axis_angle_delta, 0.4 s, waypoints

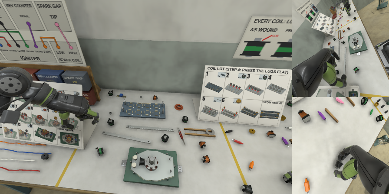R 329 -530 827, -4 49 -87, 9 -87 -49, 43, tips 15 17 124, 24 75 125, 6 76 125, -10 40 66, -22 39 60. L 359 255 1005, -1 0 -100, -36 93 0, 37, tips 15 -11 114, 15 -83 115, 6 -43 74, -10 -40 66, -21 -39 60. Base. Head 6 41. Camera 104 8 1382, 75 7 -66, 10 -100 0

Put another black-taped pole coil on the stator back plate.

right position: -0.1 0.1 -0.1; rotation: 0.65 0.69 0.32 0.2; gripper: 3.0; thumb: 0.0 0.7 0.0; index: 0.0 -0.7 0.0; middle: 0.0 -0.7 0.0; ring: 0.0 0.0 0.0; little: 0.1 0.0 0.0
left position: 0.0 0.0 0.0; rotation: -0.50 0.87 0.00 0.1; gripper: 3.8; thumb: 0.0 0.0 0.0; index: 0.0 0.0 0.0; middle: 0.0 0.0 0.0; little: 0.0 0.0 0.0
base: 0.0 0.0 0.0
head: 0.1 0.0
